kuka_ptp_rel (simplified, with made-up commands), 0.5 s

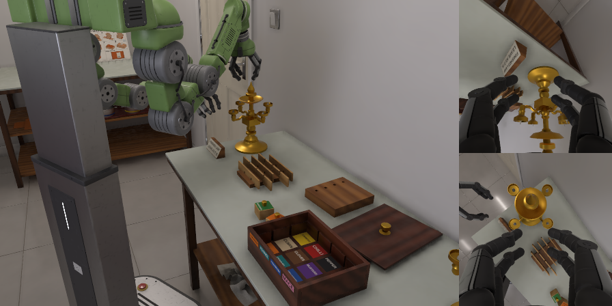R joints -7 8 95 31 67 -155 140, 582 -129 1133, 31 6 -95, 40 -91 8, 41, tips 19 -29 147, 18 28 147, -18 28 147, -18 -28 147. L joints 3 19 39 55 85 -134 -114, 612 88 937, 8 -55 -83, 99 13 1, 58, tips 18 37 147, 18 -37 147, -18 -37 147, -18 37 147. Torso joints 696. Base. Camera -650 -1003 1495, 71 56 -42, 61 -79 -2

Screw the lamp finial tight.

R: PTP_REL {A1 -2.30, A2 -4.75, A3 1.73, A4 5.38, A5 0.43, A6 -1.24, A7 3.06}
R: GRIP(41.2)
L: PTP_REL {A1 0.02, A2 -0.07, A3 -0.04, A4 0.13, A5 0.03, A6 -0.02, A7 0.01}
L: GRIP(58.2)
